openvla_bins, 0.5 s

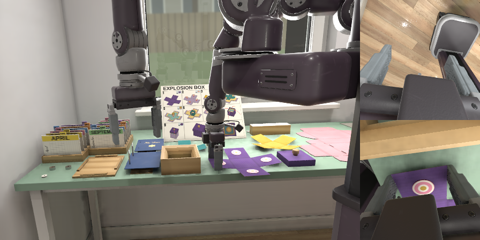R 132 157 891, 4 97 23, -9 -22 97, 87. L -107 38 589, 3 97 23, 89 -13 43, 94. Base. Camera 375, -3 -97 -23

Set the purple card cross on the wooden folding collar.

127 114 124 128 128 127 226 128 128 128 128 128 128 255 128 128 128
